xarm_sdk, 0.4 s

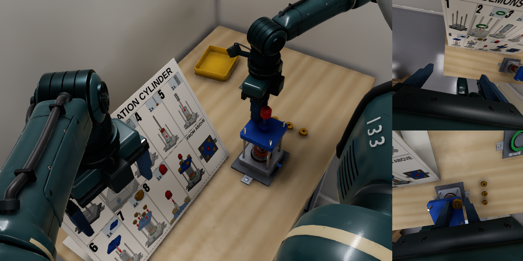R 398 -157 147, 0 0 -100, 14 -99 0, 31. L 384 262 316, 0 0 -100, 0 -100 0, 110. Base. Camera 88 381 794, 46 -47 -76, -76 -64 -6
right.set_servo_cartesian([397.6, -157.2, 146.8, -179.9, -0.3, 7.9])
right.set_gripper_position(241)
left.set_servo_cartesian([384.3, 262.1, 316.1, 180.0, -0.1, 0.0])
left.set_gripper_position(850)
base.move(0.0, 0.0, 0.0)

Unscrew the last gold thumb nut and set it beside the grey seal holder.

right.set_servo_cartesian([397.5, -157.2, 146.8, -179.9, -0.2, 32.8])
right.set_gripper_position(1)
left.set_servo_cartesian([384.4, 262.2, 315.9, 180.0, 0.0, 0.0])
